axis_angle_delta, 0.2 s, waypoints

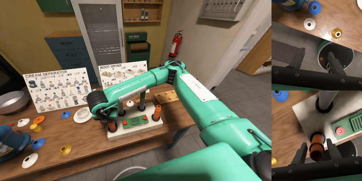R 424 49 148, 17 -5 -98, -25 -97 0, 50. L 349 449 244, 0 0 -100, 17 -99 0, 60. Base. Head -15 42. Camera 135 -19 616, 72 -19 -67, -26 -97 0

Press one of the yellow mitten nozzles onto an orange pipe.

right position: -0.1 -0.1 0.8
left position: 1.0 -0.3 -0.1; rotation: -0.06 0.05 -1.00 1.0
base: 0.0 0.0 0.0
